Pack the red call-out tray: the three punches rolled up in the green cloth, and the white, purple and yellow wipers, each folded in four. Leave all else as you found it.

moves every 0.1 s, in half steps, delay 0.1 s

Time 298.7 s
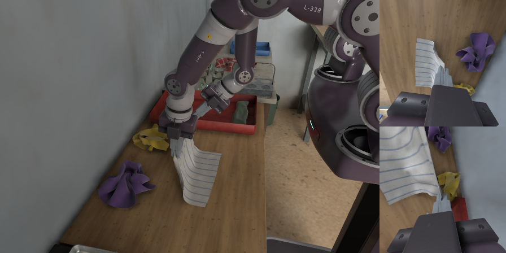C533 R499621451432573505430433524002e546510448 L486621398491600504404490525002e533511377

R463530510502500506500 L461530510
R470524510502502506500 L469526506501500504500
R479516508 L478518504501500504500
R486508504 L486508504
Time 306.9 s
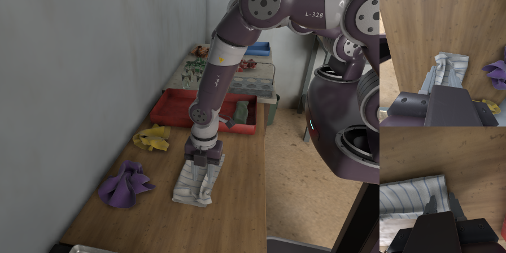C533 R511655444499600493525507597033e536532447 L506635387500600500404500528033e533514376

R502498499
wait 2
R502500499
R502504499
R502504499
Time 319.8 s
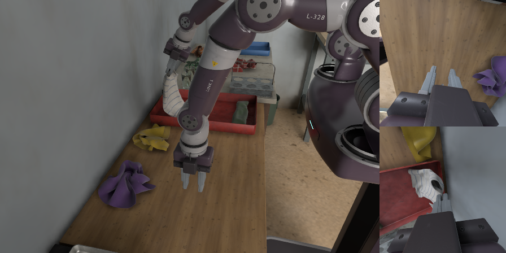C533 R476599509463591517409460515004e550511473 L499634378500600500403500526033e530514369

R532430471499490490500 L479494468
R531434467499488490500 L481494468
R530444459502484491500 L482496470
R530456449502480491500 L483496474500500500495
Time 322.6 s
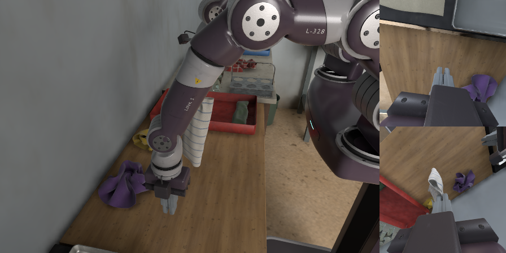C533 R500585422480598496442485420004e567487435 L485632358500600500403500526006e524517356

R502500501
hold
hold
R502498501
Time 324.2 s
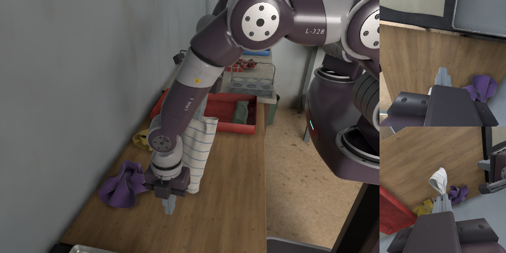C533 R502593406485599495456489411004e562492426 L485633358500600500403500526000e524517356

R511538520
R513538527501500498500
R518540537501500498500
R520542542501500496500
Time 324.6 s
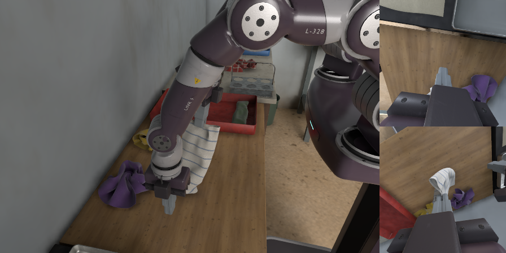C533 R505603410488599496456491411004e559495427 L485633358500600500403500526000e524517356

R518542545501502496500
R518542545
R519540547501502498500
R519540547501502498500
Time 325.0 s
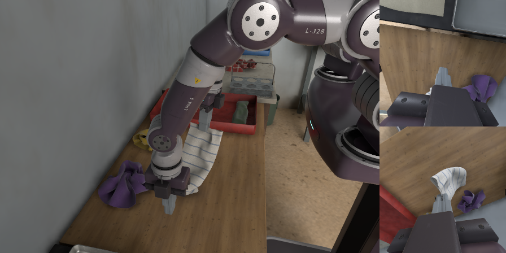C533 R508611418490599496455492411004e555499430 L485632358500600500403500526000e524517356

R521542546501502498500
R521542546503502497500
R518540545503502495500
R520542544
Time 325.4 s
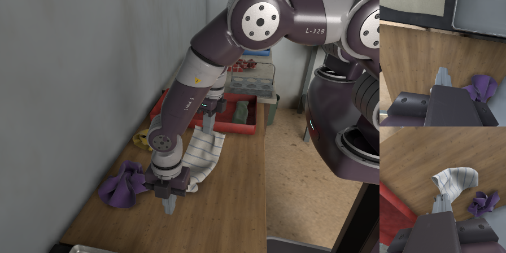C533 R512622429493600498453495412004e551503435 L485632358500600500403500526000e524517356

R519540547501502498500
R521542546
R518540545501502498500
R518540545503502495500
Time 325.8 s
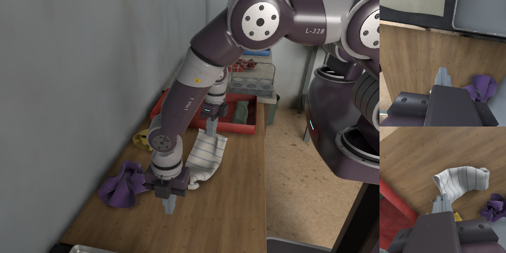C533 R516631439496600498452496412004e547509440 L485632358500600500403500526000e524517356

R519542547
R519542547501500498500
R517536541501502498500
R515530533
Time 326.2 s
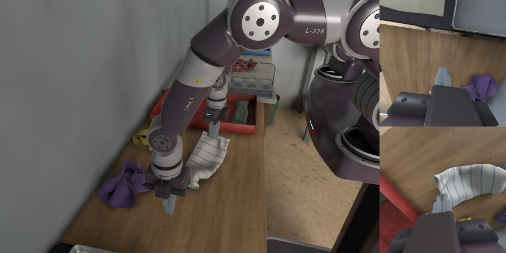C533 R519639447499600499451498413004e544516447 L485632358500600500403500526000e524517356

R512520524502500499500
R508512514502500499500
R504506507
hold
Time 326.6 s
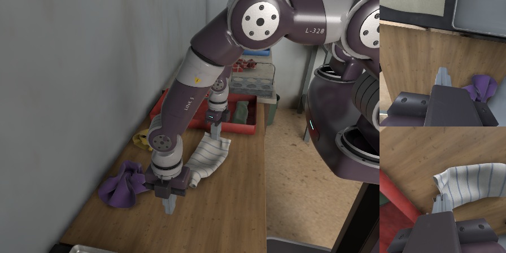C533 R521645453500600500451500413004e542521451 L485632358500600499403500526000e524517356

hold
hold
L503498503500504500500
L503500510500510500514
L504500515501516502507
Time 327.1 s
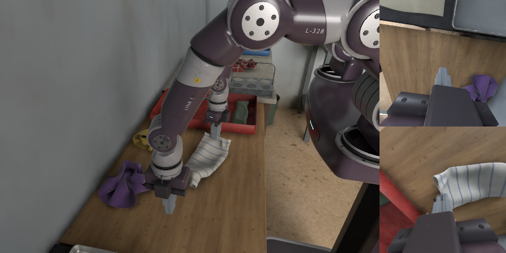C533 R521645453500600500451500413004e542521451 L485632358500600500404500527000e524517356

L505500519501524502496
L505500526500532500500
L506502530500536500504
L506502531500538500500
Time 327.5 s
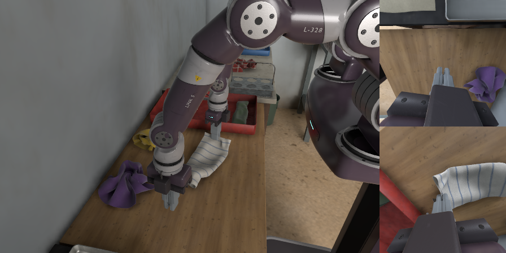C533 R521645453500600500451500413004e542521451 L485633362499600500410500543006e524517359

L506502531500538500503
L504502532500538500500
L504502532500536500503
L506502530500536500500
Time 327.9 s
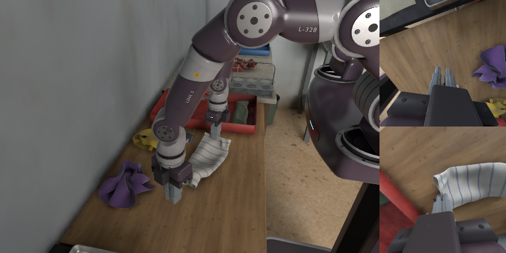C533 R521645453500600500451500413004e542521451 L486634369500600500426500567012e524518363

L506502530500538500503
L506502530502538499500
L506502531502538499503
L506502531501538502500
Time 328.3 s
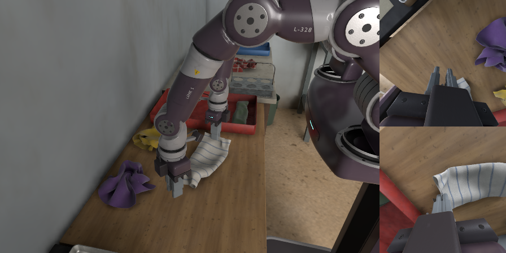C533 R521645453500600500451500413004e542521451 L487635376500600500447500585018e525519367

L506502531501538502503
L506502531500536500500
L504502532500536500504
L504502530500538500500
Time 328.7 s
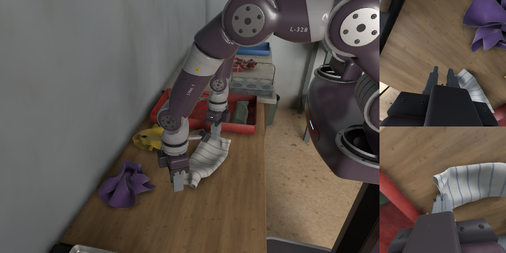C533 R521645453500600500451500413004e542521451 L488636383500600500473500596024e525520371

L506504530500538500503
L508502529500536500500
L506502530500536500500
L505502528501534502500
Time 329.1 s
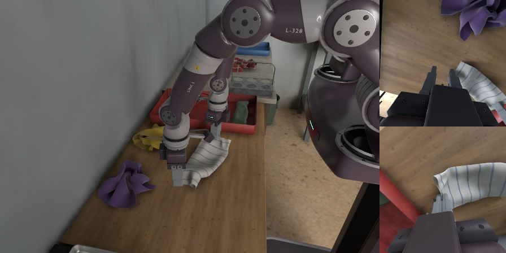C533 R521645453500600500451500413004e542521451 L488637389500600500501500600031e526521375

L504502524501528502503
L504500515500520500500
L503498510502512499500
L502498506502506499500
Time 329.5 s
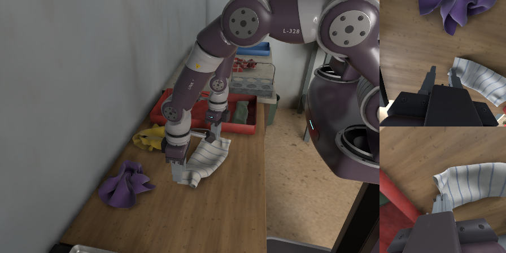C533 R521645453500600500451500413004e542521451 L489637394500600500521500598034e526522379

hold
hold
L504506507
L504514515500500500496
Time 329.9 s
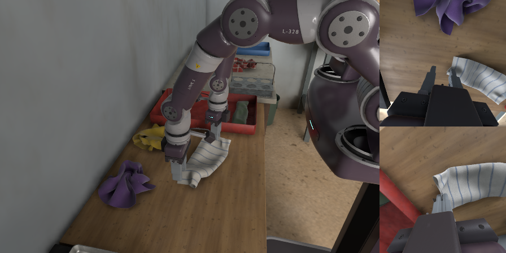C533 R521645453500600500451500413004e542521451 L489637395500600501525499597034e526522379

L505524526502500499500
L506532531504500499494
R502498499 L507536535
L507534533502500501500
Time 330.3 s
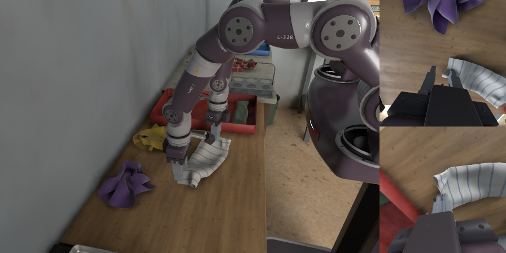C533 R521645453500600500451500413004e542521451 L490643400501600502525498597034e525527382

L506532523502500501500
L504528515
L502526508
L501526504
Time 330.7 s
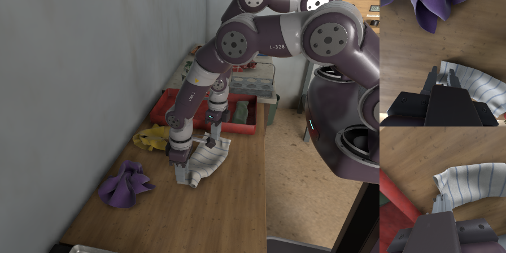C533 R521645453500600500451500413004e542521451 L491650405501600502525497597028e525534386

L502520501
L502514501
hold
hold
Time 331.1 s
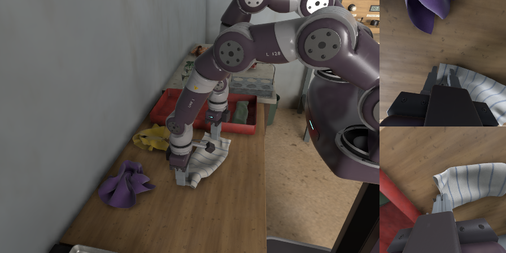C533 R521645453500600500451500413004e542521451 L490655406501600503525497597028e524539387

L502498499
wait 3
L502500499
L502502499
hold
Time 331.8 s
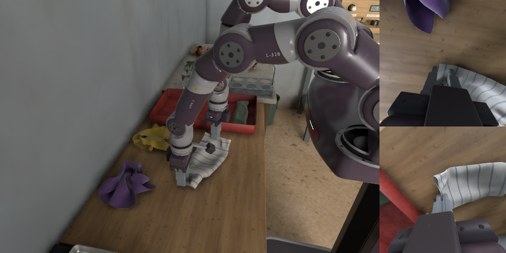C533 R521645453500600500451500413004e542521451 L491655406501600503525497597028e524539387

hold
hold
L502500499
hold
hold
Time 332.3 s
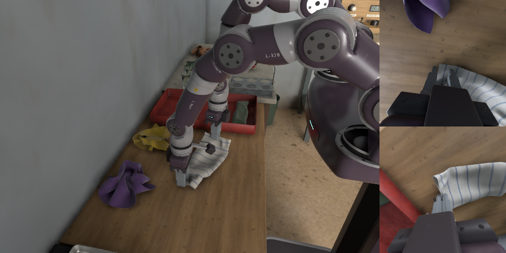C533 R521645453500600500451500413004e542521451 L491656406501600503525497597028e524539387

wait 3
L502500499
hold
L502500499
L502500499
L502502499
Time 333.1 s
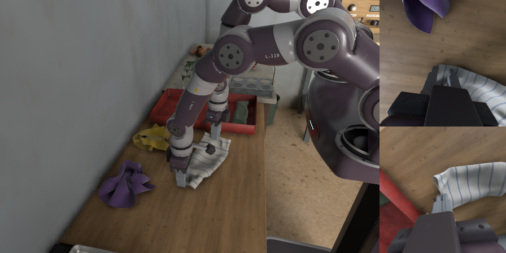C533 R521645453500600500451500413004e542521451 L491656406501600503525497597028e524540387

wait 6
L502502499
hold
hold
hold
hold
L502500499500500500495
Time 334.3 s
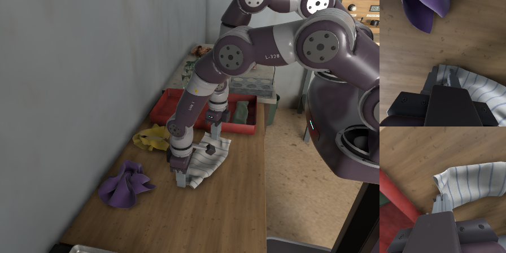C533 R521645453500600500451500413004e542521451 L491657406501600503525497597028e524540387

L502502501
L501502504500500500491
L503500505
L503502505501500502495
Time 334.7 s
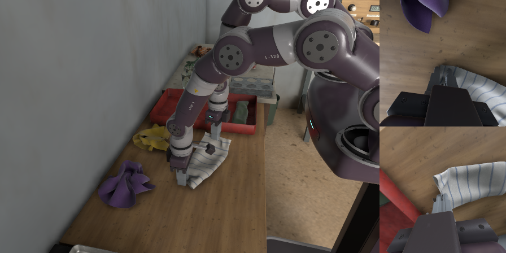C533 R521645453500600500451500413004e542521451 L491657407501600503525497597018e524540387

L503502505
L503500505500500500494
L503502505500500500494
L503502503500500500495
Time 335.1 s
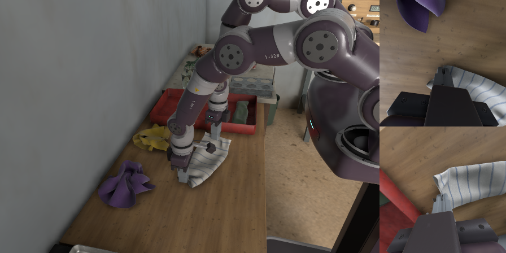C533 R521645453500600500451500413004e542521451 L491657408501600503525497597004e524540388

L503500503
L503502503
hold
hold
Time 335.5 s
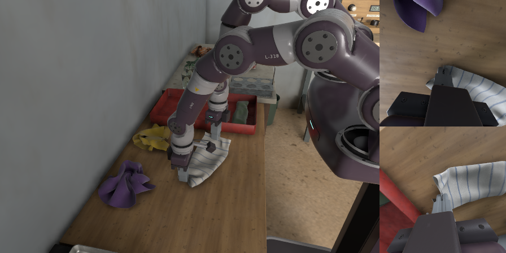C533 R521645453500600500451500413004e542521451 L491657409501600503525497597003e524541388

hold
R502498499500500500505 L502498499
R502496499500500500520 L502496499
R502492501500502500500 L502490499
R502488501500504500511 L504482499
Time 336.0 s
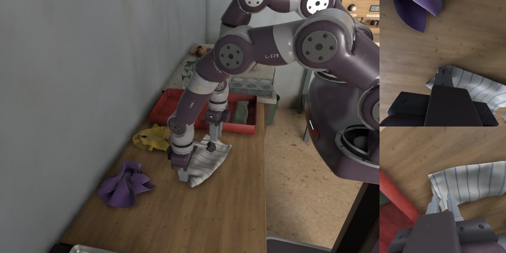C533 R521644453500600500451500413024e542521451 L491656409501600503525497597003e525540388

R505480503500510500500 L504474499498498501500
R506470507500514500500 L504466499498494501500
R508458508500520500500 L506458500498492501500
R509454510500526500500 L508454500498492501500
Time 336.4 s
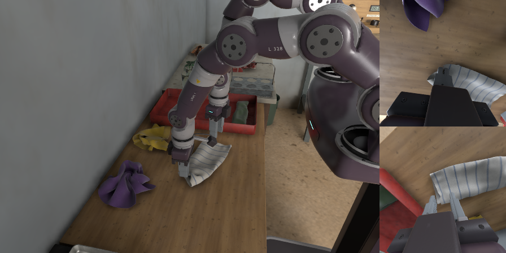C533 R522640455500600500443500418035e544517452 L492650409500600503522498598003e526536388

R509456510500528500500 L508452500498492501500
R508460508501530498500 L506450500498490501500
R507470504501534498500 L506450500501488502500
R507478502500536500500 L506450500503486503500
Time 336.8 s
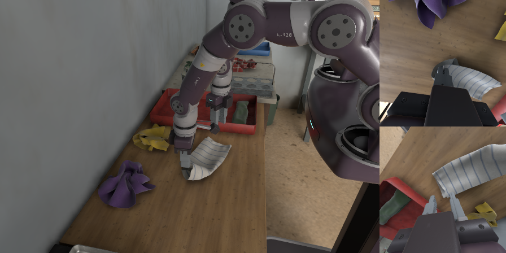C533 R523630457500600500427500432035e549509453 L493640410499600501515499599003e529527388

R508484500500536500500 L507452502505484505500
R506486500500536500500 L507450504505484505500
R506488500500538500500 L509450502505484505500
R506488500500538500500 L507450502505484505500
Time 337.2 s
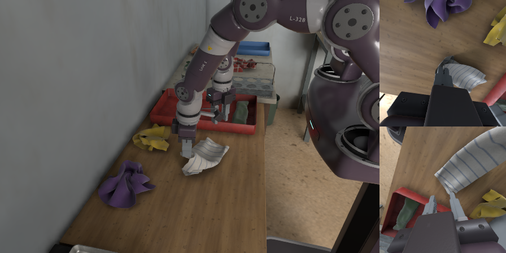C533 R524627457500600500411500455035e551506453 L494629410495600505504496600003e533517386

R506488498500538500500 L507450504505486503500
R506488498500538500500 L509448504505486503500
R508488498500538500500 L509450502505484505500
R508488500500538500500 L507450502505484505500
